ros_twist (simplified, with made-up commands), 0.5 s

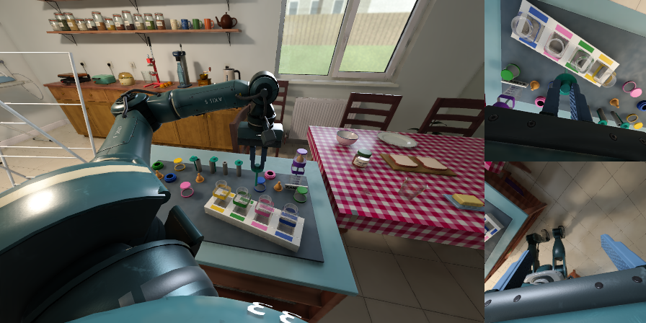R 393 -276 476, 0 0 -100, 0 -100 0, 110. L 391 310 242, 0 1 -100, -62 78 1, 17. Base. Head 46 36. Camera 90 63 531, 56 58 -59, 72 -69 0

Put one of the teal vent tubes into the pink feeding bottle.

right_twist: {linear: {x: 0.000, y: 0.000, z: 0.000}, angular: {x: 0.00, y: 0.00, z: 0.00}}
right_gripper: {position: 0.110}
left_twist: {linear: {x: -0.021, y: -0.084, z: -0.101}, angular: {x: 0.00, y: 0.00, z: -0.31}}
left_gripper: {position: 0.014}
cmd_vel: {linear: {x: 0.000, y: 0.000}, angular: {z: 0.000}}
head: {pan: 0.00, tilt: 0.00}
